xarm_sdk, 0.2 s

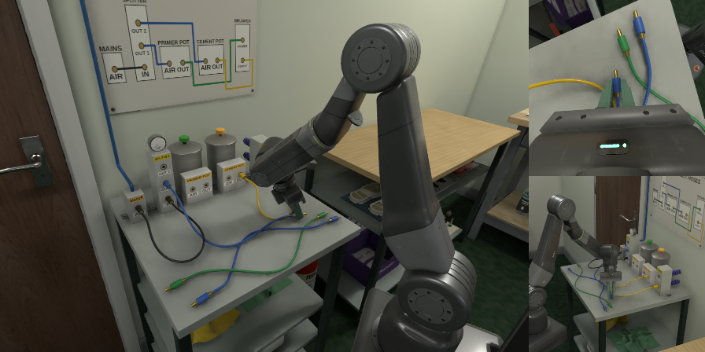R 419 -200 860, -27 -29 -92, -74 67 0, 13. Camera 178 518 1398, 39 -78 -48, -89 -46 4
arm.set_servo_cartesian([418.9, -199.6, 860.2, 179.9, -23.4, -132.0])
arm.set_gripper_position(102)

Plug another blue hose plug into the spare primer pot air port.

arm.set_servo_cartesian([425.1, -196.5, 893.6, 179.8, -23.4, -126.4])
arm.set_gripper_position(3)
